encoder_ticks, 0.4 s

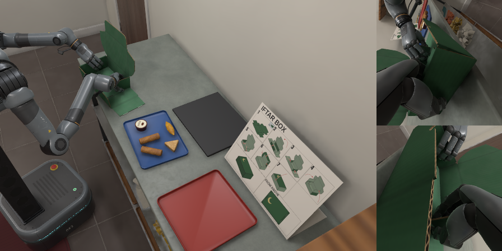R joints -1 28 -14 120 36 -55 -43, 553 -188 19, 48 -8 -87, 48 86 19, 11, tips 14 34 121, 25 58 123, 6 65 124, -14 67 121. L joints 31 47 -43 110 70 -48 -60, 570 51 32, 49 -14 -86, 16 98 -7, 11, tips 17 -40 121, 25 -67 125, 6 -67 125, -14 -68 121. Torso joints 633. Base. Camera -158 -1345 1128, 50 47 -73, 69 -73 0
2032,2367,1886,3419,2459,1417,1563,11,14,34,121,25,58,123,6,65,124,-14,67,121,2404,2580,1557,3304,2842,1501,1368,11,17,-40,121,25,-67,125,6,-67,125,-14,-68,121,633,0,0,2048

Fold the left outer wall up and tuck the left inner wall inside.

2013,2385,1898,3471,2464,1377,1584,54,19,7,123,27,79,124,6,76,124,-15,77,121,2504,2575,1564,3291,2902,1336,1532,40,17,-20,124,26,-76,124,6,-76,124,-15,-76,121,633,0,0,2048
